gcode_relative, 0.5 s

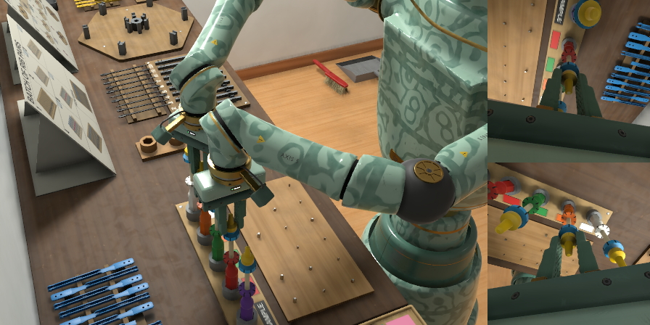R 590 -44 973, 0 0 -100, 55 -83 0, 21. L 591 105 972, 0 0 -100, 100 3 0, 21. Base. Camera 829 732 1706, -29 -69 -66, -92 39 0

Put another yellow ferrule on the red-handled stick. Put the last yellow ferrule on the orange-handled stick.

T1 G91 G1 X0.4 Y-0.4 Z-0.1 A0.1 B-0.2 C-60.3 S14.8
T2 G91 G1 X-0.4 Y-0.2 Z-0.1 A-0.2 B0.0 C-60.3 S14.9
